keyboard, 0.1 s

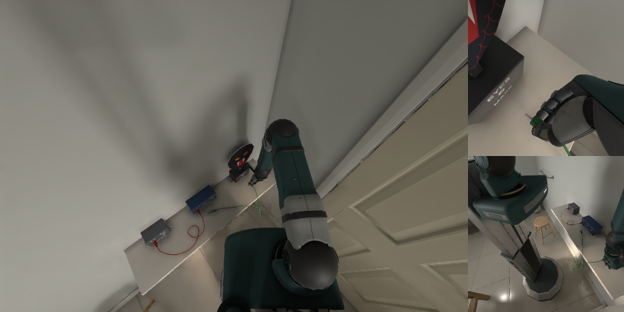R 108 977 506, -50 85 -17, 65 50 58, 8, tips 15 36 124, 21 59 125, 4 59 125. Base. Camera 1029, 0 81 59, 100 0 0

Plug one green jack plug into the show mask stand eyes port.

> x8 thumb -1 -1 1
